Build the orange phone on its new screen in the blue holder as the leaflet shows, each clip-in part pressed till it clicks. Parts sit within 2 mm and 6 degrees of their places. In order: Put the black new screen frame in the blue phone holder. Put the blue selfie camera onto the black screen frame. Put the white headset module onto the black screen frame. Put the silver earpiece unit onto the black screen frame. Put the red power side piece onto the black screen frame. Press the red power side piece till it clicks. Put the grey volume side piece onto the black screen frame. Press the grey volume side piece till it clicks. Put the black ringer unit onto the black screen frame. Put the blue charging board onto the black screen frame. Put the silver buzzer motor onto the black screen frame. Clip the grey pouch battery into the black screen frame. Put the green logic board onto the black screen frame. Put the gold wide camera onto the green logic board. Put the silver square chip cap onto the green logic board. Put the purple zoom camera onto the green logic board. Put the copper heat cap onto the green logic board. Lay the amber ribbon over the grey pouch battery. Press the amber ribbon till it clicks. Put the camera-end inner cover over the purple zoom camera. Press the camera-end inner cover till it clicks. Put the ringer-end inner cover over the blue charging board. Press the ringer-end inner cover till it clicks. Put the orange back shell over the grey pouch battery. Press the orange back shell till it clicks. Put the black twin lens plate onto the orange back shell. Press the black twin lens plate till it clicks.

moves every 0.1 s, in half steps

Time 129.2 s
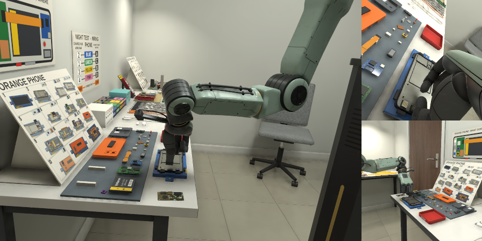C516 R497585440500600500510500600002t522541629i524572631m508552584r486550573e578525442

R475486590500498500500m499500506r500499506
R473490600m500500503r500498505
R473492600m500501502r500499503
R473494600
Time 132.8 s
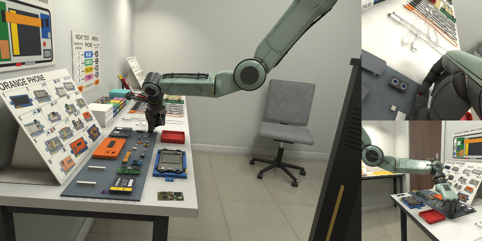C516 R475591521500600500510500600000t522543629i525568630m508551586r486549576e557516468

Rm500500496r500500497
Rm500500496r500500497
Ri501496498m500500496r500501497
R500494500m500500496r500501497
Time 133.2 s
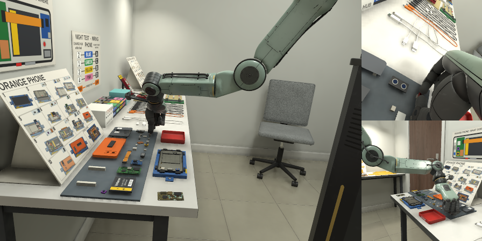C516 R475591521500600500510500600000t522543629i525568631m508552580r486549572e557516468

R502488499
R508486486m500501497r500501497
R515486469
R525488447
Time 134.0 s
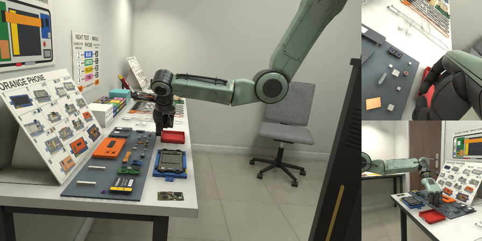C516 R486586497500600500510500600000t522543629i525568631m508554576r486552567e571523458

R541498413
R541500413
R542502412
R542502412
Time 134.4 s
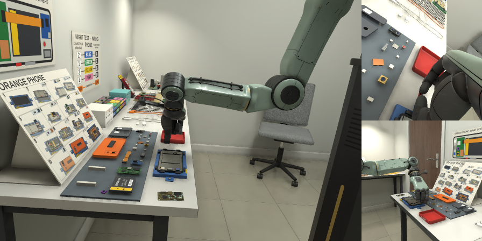C516 R495586478500600501510499600000t522543629i525568631m508554576r486552567e581526453

R541502413
R541504413
R541506413
R537508419
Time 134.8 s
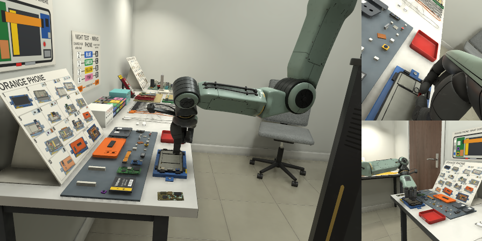C516 R504586459500600501510499600000t522543629i525568631m508554576r486552567e588528450

R533508429
R525510447
R515512466
R507508484
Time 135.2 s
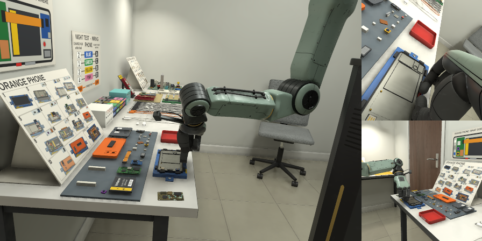C516 R509588449500600500510500600000t522543629i525568631m508554576r486552567e590528448

hold
hold
R500502500498498501500
R502506499500494500500
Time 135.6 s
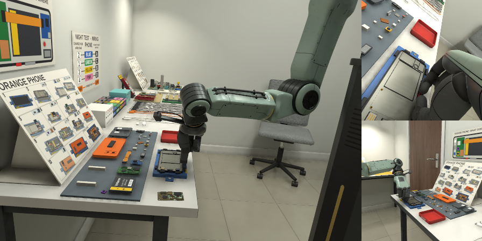C516 R509589449500600500509500600000t522543629i525568631m508554576r486552567e591528448

R504508500
R503508501t501506497
hold
hold
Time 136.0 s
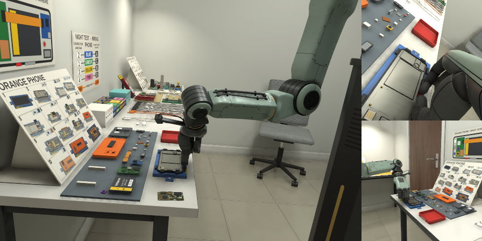C516 R509590449500600500507500600000t522543629i525568631m508554576r486552567e591528448

R500502500t500504498i500497499
Rt500501499i500499499
Rt500499500i500501500
hold
Rt500499500i500501500
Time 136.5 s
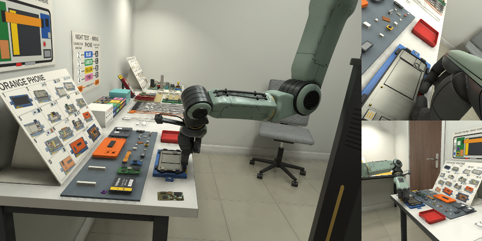C516 R509590449500600500507500600000t522542629i525568630m508554576r486552567e591528448

Rt500498500i500502500
R500500500
R500494500t500499500i500502501
R500488500t500503500i500499501m500499513r500497513
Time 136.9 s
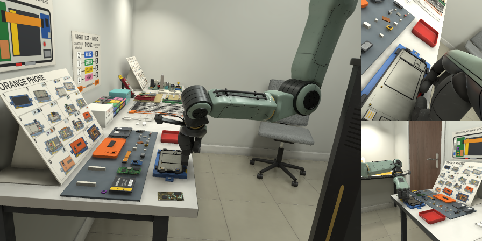C516 R509590449500600500507500600002t522541629i525570631m508554576r486552567e591528448

Rt500506500i500495500
hold
Rt500504500i500495500
Rt500504500i500496500
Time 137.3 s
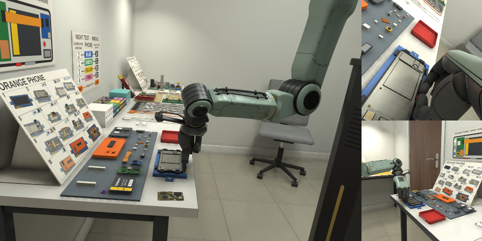C516 R509589449500600500507500600000t522546629i525565631m508553589r486548580e592528448

R499504498
R499510498t500501499i500498499
R499512498t501502498i501496498m500500496r500500496
R499514498t501504497i501494497
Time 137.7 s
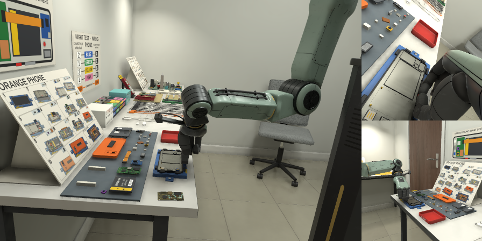C516 R509590449500600500508500600000t522548628i525563630m508553588r486549579e591528448

R501516497t502511494i502489494m500500496
R501516497t503517491i503484490m500500496r500500497
R499516498m500500496r500500497
Ri501485492m500500496r500500497
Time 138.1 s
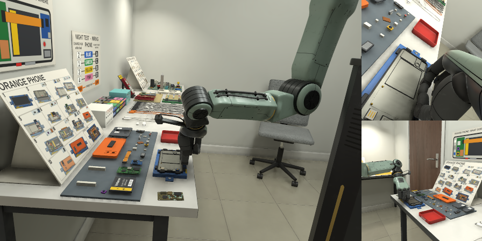C516 R509590448499600500507500600000t521549627i527561628m508553582r486549574e591528448

Rm500500496r500501497
R502514499499500498500m500500496r500501497
hold
R502504499t503511495i501490495m500500501r500499501
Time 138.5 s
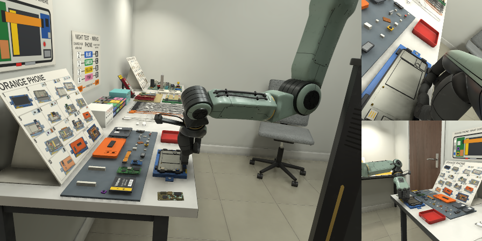C516 R509590448499600500508500600000t521549627i526561629m508553578r486550571e591528448

R502494499t502504499i500499499m500500507r500499506
R502486499t501494501i498508501r500499507
R499480503t501498501i498505502m499500507r500500507
R486478517t500495501i498506501m499500506
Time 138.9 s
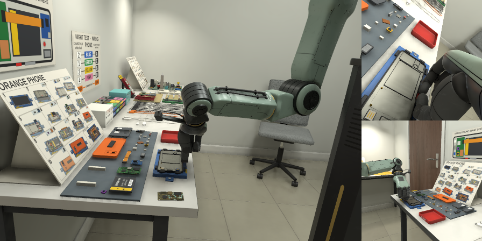C516 R509587448500600500507500600000t522546628i525567630m508553585r487548578e591528448

R471478534t500494501i499506501
R453482556t500490500i499509500
R440486573t500490500i499509500
R433490581500502500500
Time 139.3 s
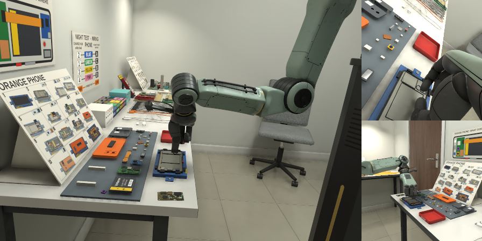C516 R499583460501600499507501600008t522537629i524576631m508553589r486549580e585527449

R432492584
R432494584
R431496582
R431496582504502503500
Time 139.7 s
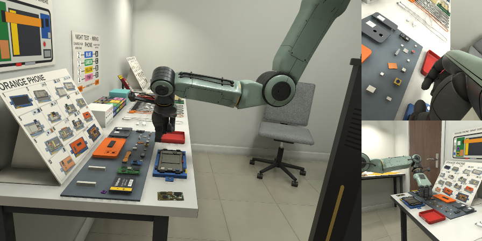C516 R484582478501600499508501600013t522534629i524579631m508553589r486549580e571523452

R433498581
R437500579501502502500
R442502572
R453502556
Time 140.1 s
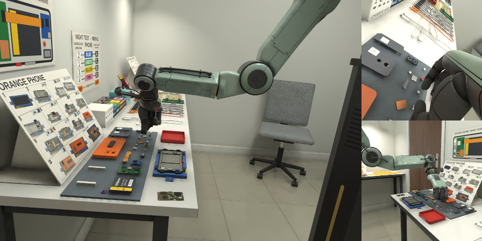C516 R470582496501600499510501599013t522534629i524579631m508553589r486549580e556516458

R469502538
R486502519
R496500505501502502500
hold
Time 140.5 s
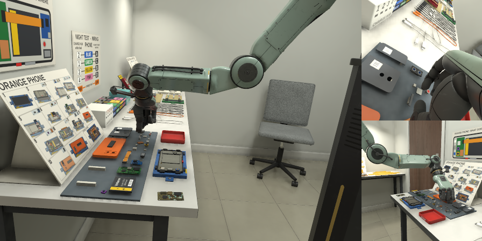C516 R466583501500600499511501599013t522534629i524579631m508553589r486549580e551513461

hold
R496518500
R494534501
R496532500
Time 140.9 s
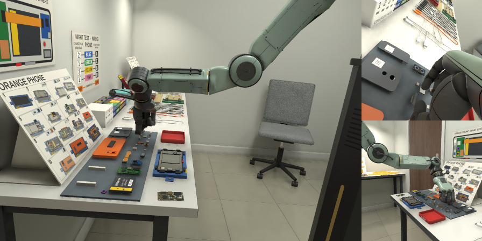C516 R465587501500600500511500599013t522534629i524579631m508553589r486549580e550512461

R498524501
R500516500
R502510499
hold
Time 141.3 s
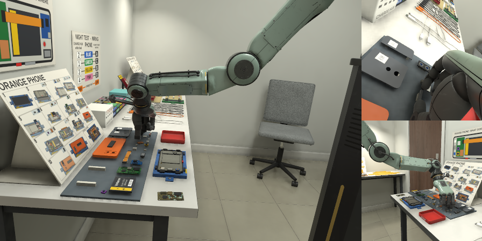C516 R465591501500600500511500599013t522534629i524579631m508553589r486549580e549511461

hold
Rt500502500i500498500
Rt500505500i500495500
Ri500495500
Ri500495500
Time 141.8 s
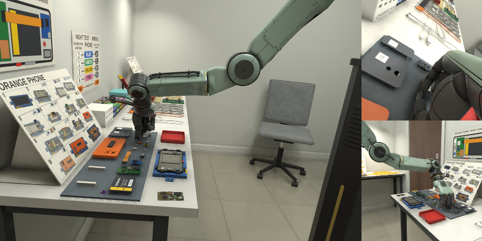C516 R465591501500600500511500599009t522536629i523576631m508552589r486549580e549511461

Rt500500499i500498499
Rt501502498i501496498m500500497r500500497
Rm500500496r500500496
Rt501504498i501496498
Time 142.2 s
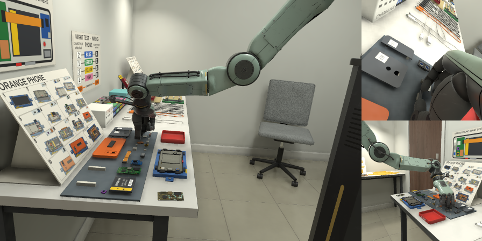C516 R465591501500600500511500599009t522536629i524575631m508553587r486549577e549512461

Rt500505498m500500496r500500497
Rm501500496r500500497
Rr500500497
Rm500500496r500501497
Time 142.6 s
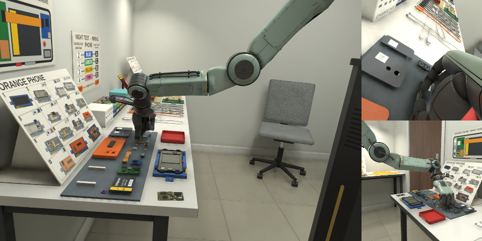C516 R465591501500600500511500599009t522536629i524575631m508553582r487549573e549512461

R500494500r500501497
R502486499m500500496r500501497
R510484490
R524486477m500501497r500501497
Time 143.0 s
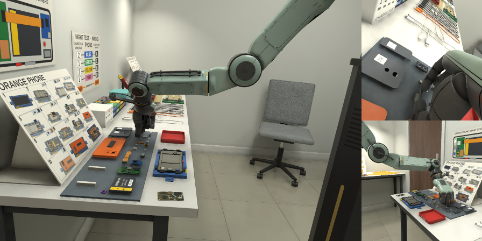C516 R466588500500600500511500599009t522536629i524575631m508553578r486550570e551513460

R539488460
R551490444500498500500
R558492440
R560496439
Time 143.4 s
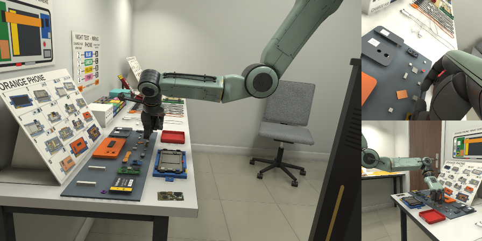C516 R476586489499600500510500600009t522536629i524575631m508554576r486551568e563520455

R559498437
R557500438
R557502438
R560502439
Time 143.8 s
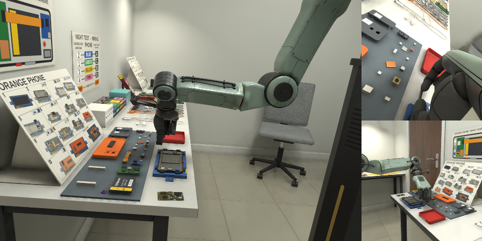C516 R489585476499600500510500600009t522536629i524575631m508554576r486551568e576525452

R560504439
R560506439
R558508440
R553510443
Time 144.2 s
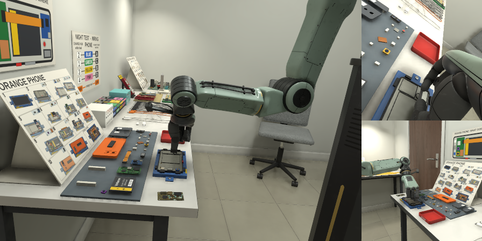C516 R502586462499600500510500600009t522536629i524575631m508554576r486551568e588528450

R538512458499500498500
R524512473
R511508487
hold
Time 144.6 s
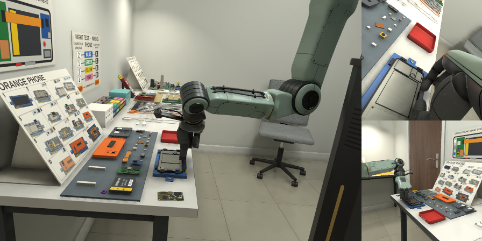C516 R508588456500600500510500600009t522536629i524575631m508554576r486551568e592529450

hold
R500500500
hold
R502502499500502500500
R502506499500504500500
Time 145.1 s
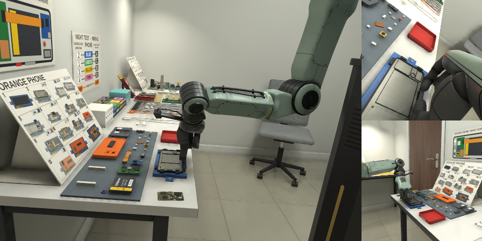C516 R508589455500600500511500599009t522536629i524575631m508554576r486551568e592529450

R502506499
R502506499
hold
hold
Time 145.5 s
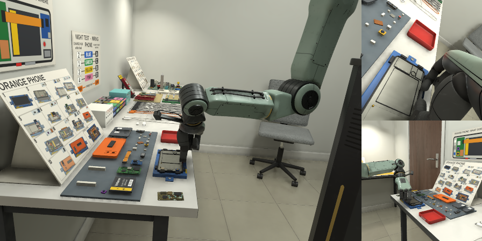C516 R509590455500600500512500599009t522536628i524575631m508554576r486551568e592528449

hold
Rt501503499i500496499r500501500
Rt500501500i500499500
Rt500499500i500501500r500499500
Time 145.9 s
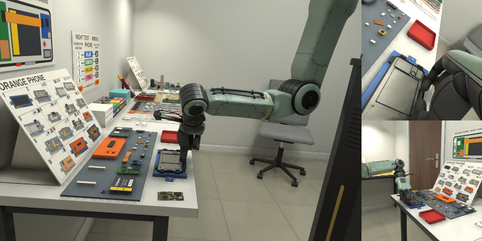C516 R509590455500600500512500599009t522536628i524575631m508554576r486551567e592528449

R500496500r500499500
R498492501t500503499i500497498m500499514r500497512
Rt501505499i501495498m500499512r500498510
R500498500i501495498m500500507r500500506
